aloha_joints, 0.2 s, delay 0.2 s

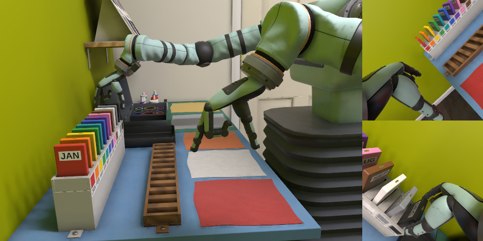R joints 72 29 -49 67 65 -86 72, 661 -101 161, 0 0 -100, 100 0 0, 44, tips 12 1 105, 12 78 106, 5 37 55. L joints 0 71 11 132 84 -92 64, 390 370 182, 0 0 -100, -100 0 0, 61, tips 13 11 103, 13 -89 104, 5 -37 62. Torso joints 281. Base. Camera 480 829 345, -4 -97 -25, -100 5 -3
[-0.007, 1.238, 0.197, 2.307, 1.468, -1.602, 1.118, 0.76, 0.013, 0.011, 0.103, 0.013, -0.089, 0.104, 0.005, -0.037, 0.062, 1.262, 0.506, -0.862, 1.165, 1.133, -1.504, 1.260, 0.55, 0.012, 0.001, 0.105, 0.012, 0.078, 0.106, 0.005, 0.037, 0.055, 0.281, 0.000, 0.000, 0.000]

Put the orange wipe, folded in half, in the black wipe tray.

[-0.007, 1.238, 0.197, 2.307, 1.468, -1.602, 1.118, 0.76, 0.012, 0.011, 0.104, 0.012, -0.089, 0.104, 0.005, -0.037, 0.062, 1.266, 0.506, -0.860, 1.166, 1.137, -1.510, 1.262, 0.63, 0.013, -0.004, 0.105, 0.013, 0.082, 0.105, 0.005, 0.037, 0.062, 0.281, 0.000, 0.000, 0.000]
